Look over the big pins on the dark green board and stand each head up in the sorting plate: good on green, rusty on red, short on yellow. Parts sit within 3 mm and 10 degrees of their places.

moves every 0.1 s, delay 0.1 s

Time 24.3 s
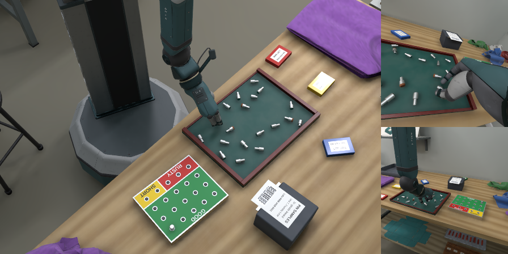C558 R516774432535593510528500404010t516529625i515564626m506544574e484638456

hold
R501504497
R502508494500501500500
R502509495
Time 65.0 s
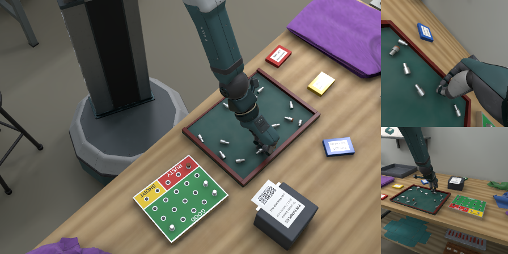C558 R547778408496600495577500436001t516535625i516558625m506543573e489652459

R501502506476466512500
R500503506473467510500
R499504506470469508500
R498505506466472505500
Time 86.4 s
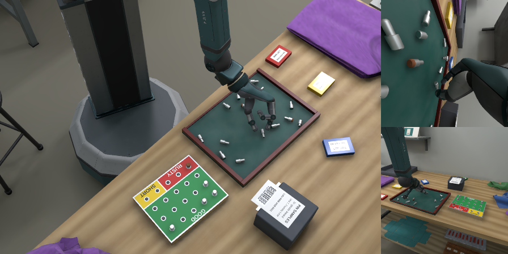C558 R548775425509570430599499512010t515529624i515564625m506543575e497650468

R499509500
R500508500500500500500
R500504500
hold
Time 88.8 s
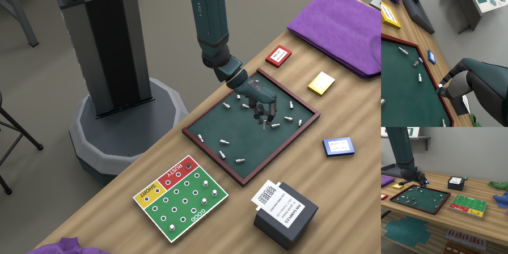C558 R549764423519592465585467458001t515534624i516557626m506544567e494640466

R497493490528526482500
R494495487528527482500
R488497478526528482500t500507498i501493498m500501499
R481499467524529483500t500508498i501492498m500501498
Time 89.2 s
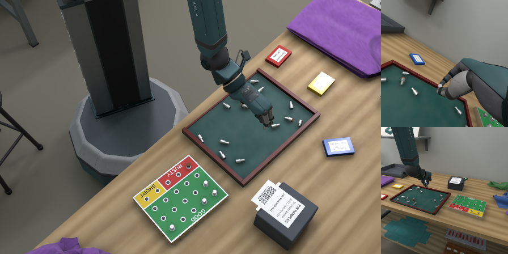C558 R548762420532594490558472424001t515534624i516557626m506544567e491637463

R472501455521530484500t500509497i501490497m500500497
R464503447517529486500t501508498i501491497m500500497
R457503442512526489500t502509498
R453503441508522492500t502510497i502490496
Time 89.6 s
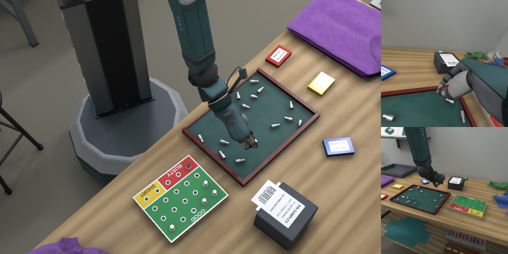C558 R537762401553584500512492401001t514534624i516556626m506544564e483639455

R449504442504518496500t502512496i502489496m500501499
R447505445502515498500
R445506447500513500500
R444508450500512500500t502511497
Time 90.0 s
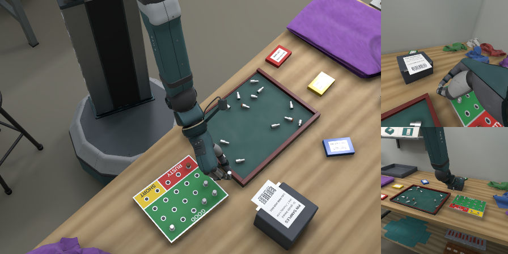C558 R518763378558581491487498401001t514535624i516556626m506545563e471643446

R446512456499511500500
R453515465499509500500
R471514479499505501500
R487511492500502501500
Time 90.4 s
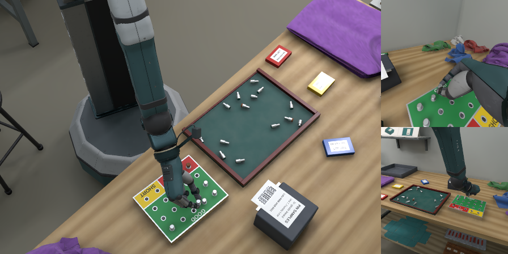C558 R498768362556581482473498404001t514535624i516556626m506545563e460650440

R496507499
Rt501507498i501492498
Rt501505499i501495499m500499501
Ri501494498m500499502
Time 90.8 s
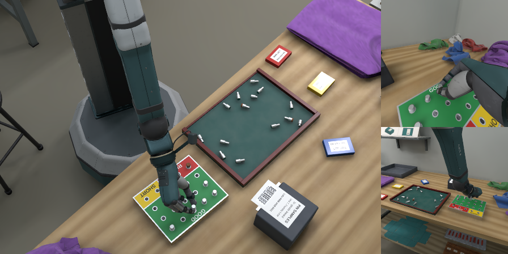C558 R497771361555582482472498404001t514535624i516557626m506545563e458654439

R500500500
R500504500m500500502
R500507500
hold
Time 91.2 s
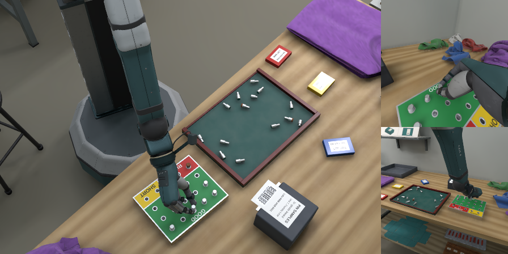C558 R497772361555582482472498404002t514534625i516556626m506544565e458654439

Rt501507498
R500501500t500504499m500499501
Rt500503499i500497499
Rt500502501i500499501m500499508
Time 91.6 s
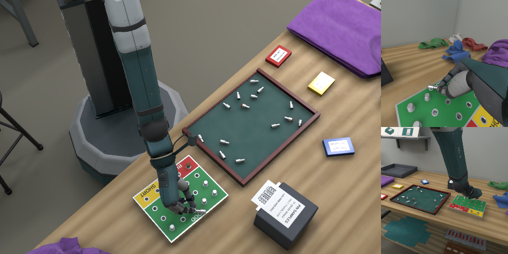C558 R497773361555582482472498404000t515539623i517552624m506544566e458655439

hold
R500502500t500503501
R500504500t500502500
R500504500t501506498i501494498m500500499
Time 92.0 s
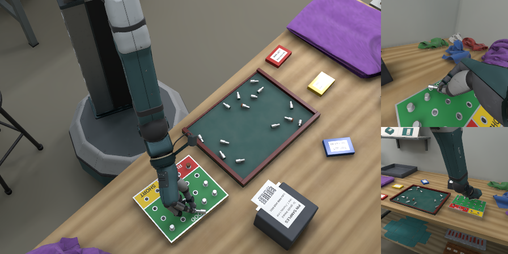C558 R497773361555582482472498404000t515540625i517552626m506543574e458656439

Rt501508497i501492497m500500497
Rt500505498i500495498
Rm500500497
R500497500t500501499i500499500m500500499
R500493500t500494500i499507501m500500502
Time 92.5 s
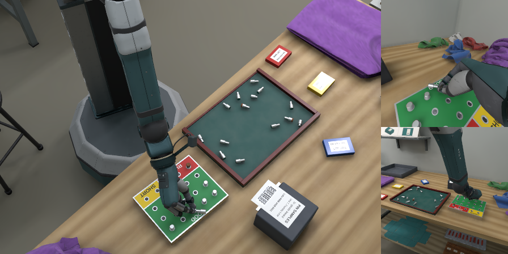C558 R497774361555582482472498404000t515540624i517551625m506543571e458657439

R500486500t500489500i498514501m500500504
R500482500t500489500i498515500
R500484500i499508499
R500491500
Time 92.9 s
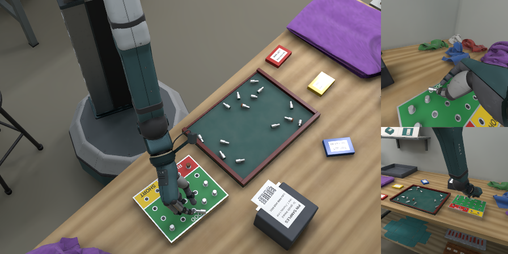C558 R497769361555582482472498404007t515532624i515563626m507543574e458652439

hold
hold
hold
R500499500
hold
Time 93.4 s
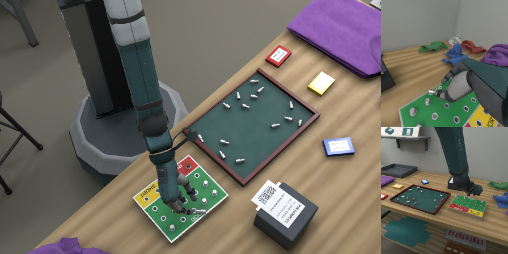C558 R497767361555582482472498404011t515528624i515565625m507543574e458650439

hold
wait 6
R503499500500497504500t500502500i500499500
R506499499501492509500t501506499i501495499m500500498
R511500498502484517500t500502500i500499500m499500500
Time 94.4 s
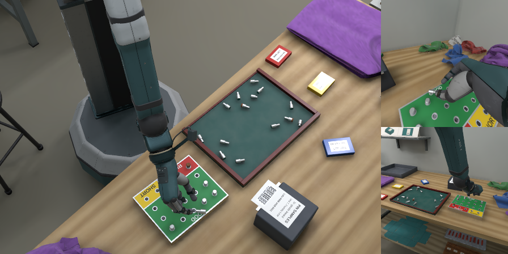C558 R497767361554583483474497404011t515528624i515565625m507543574e458649439

R515502498502477524500t500499500i500501500
R516505498502473526500m500500501
R515507499502475523500
R511507499502482515500
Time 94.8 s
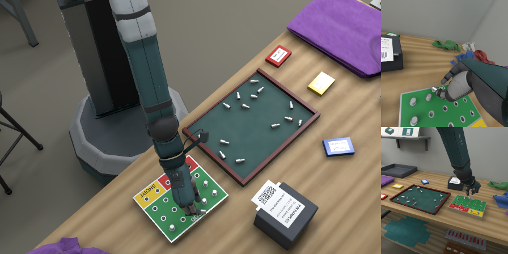C558 R501768361530595497503496400009t515530624i515564625m506543574e461650440

R505505500501491508500
R501503500
hold
R500500500500500500500
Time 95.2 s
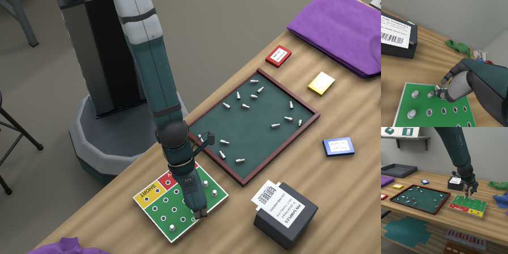C558 R503771361516599503520500402010t515529624i515564625m506543574e462654441

hold
R500500500
R500504497
R501508494
R501509495
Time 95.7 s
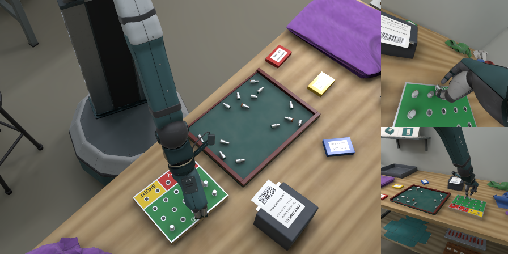C558 R503771360516599503520500402010t515529624i515564625m506543574e462655441

R500507498
R499504500
hold
hold
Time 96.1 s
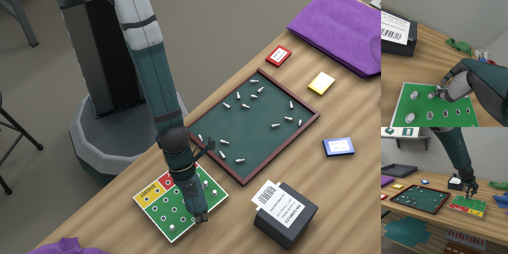C558 R504774359515599503520500402010t515529624i515564625m506543574e462659441

hold
Rt500504500i500497500
hold
Rt500504500i500497500
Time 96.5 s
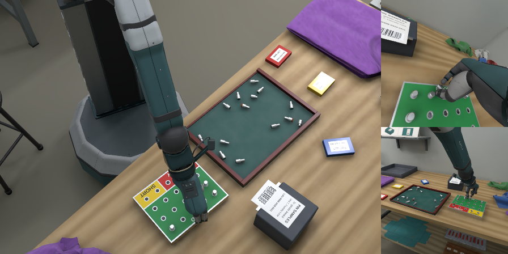C558 R504774359515599503520500402007t515531624i515563625m506543574e462659441

Rt500503500i500497500
Rt500503500i500497500
Rt500503500i500496500
Rt500503500i500496500
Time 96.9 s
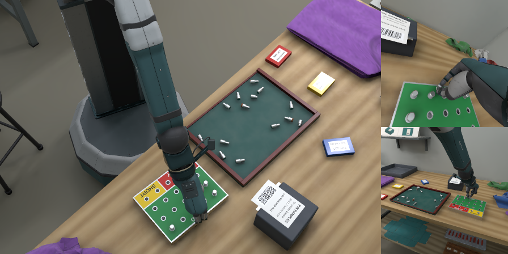C558 R504774359515599503520500402002t515535624i516559625m506543574e462659441

Rt500499500i500500499
R499500500499497503500t500499500i500501500m500500499
R498500499498490508500
R495500498496481514500t500501500i500499500m500500498
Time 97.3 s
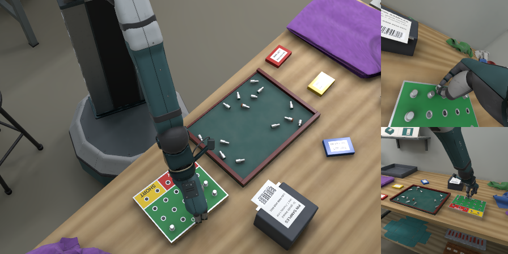C558 R503774359513599503523500403002t515534624i516559625m506544574e462659441

R493501498492474519500
R491501499489470521500
R490501500486468521500
R491501501483469521500
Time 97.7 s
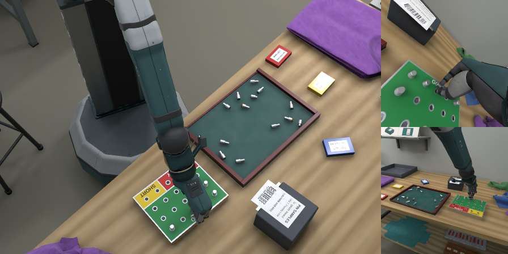C558 R499774358488599490557499418002t515534624i516559625m506544572e462659441

R493502502479469520500
R496503504475471519500t500501500
R498504506472473518500
R499505506473478515500
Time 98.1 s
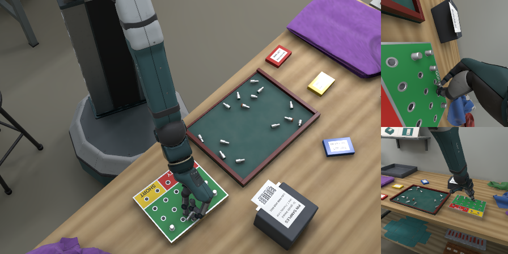C558 R496775357473584453586499449002t515534625i516559625m506544572e463657441

R500504505477485511500
R500503503485492506500t501502499
hold
R499501500498499501500
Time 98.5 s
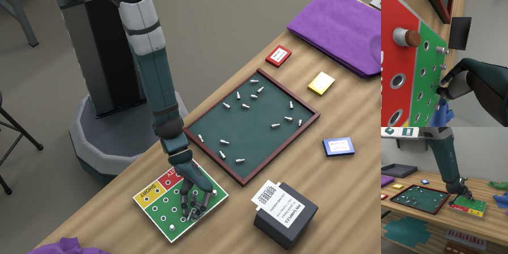C558 R496775358474563427594500467002t515534624i516559625m506544572e464661442

hold
Rt500501500
R500500500
R500501500498500499500
